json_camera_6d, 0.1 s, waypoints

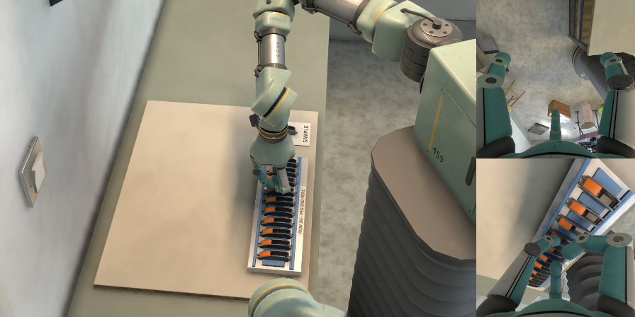R 72 55 1679, 1 70 71, 99 7 -8, 9, tips 0 0 147, 16 10 109, -16 10 108. L 57 353 1065, 1 70 71, -31 -68 67, 142, tips 0 82 147, 71 -41 147, -71 -41 147. Base. Camera 2113, -1 -70 -71
{"right": {"position": [0.072, 0.055, 1.679], "rotation": [0.106, -0.706, 0.700, 0.994, 0.071, -0.079], "gripper": 0.009, "thumb": [0.000, 0.000, 0.147], "index": [0.016, 0.010, 0.109], "middle": [-0.016, 0.010, 0.108]}, "left": {"position": [0.057, 0.353, 1.065], "rotation": [-0.951, 0.226, -0.211, -0.309, -0.675, 0.670], "gripper": 0.142, "thumb": [0.000, 0.082, 0.147], "index": [0.071, -0.041, 0.147], "middle": [-0.071, -0.041, 0.147]}, "base": [0.000, 0.000, 0.000]}

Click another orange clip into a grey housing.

{"right": {"position": [0.073, 0.063, 1.689], "rotation": [0.090, -0.710, 0.698, 0.996, 0.057, -0.071], "gripper": 0.010, "thumb": [0.000, 0.000, 0.147], "index": [0.016, 0.009, 0.109], "middle": [-0.016, 0.010, 0.109]}, "left": {"position": [0.057, 0.354, 1.065], "rotation": [-0.951, 0.226, -0.210, -0.309, -0.676, 0.669], "gripper": 0.142, "thumb": [0.000, 0.082, 0.147], "index": [0.071, -0.041, 0.147], "middle": [-0.071, -0.041, 0.147]}, "base": [0.001, 0.000, 0.001]}
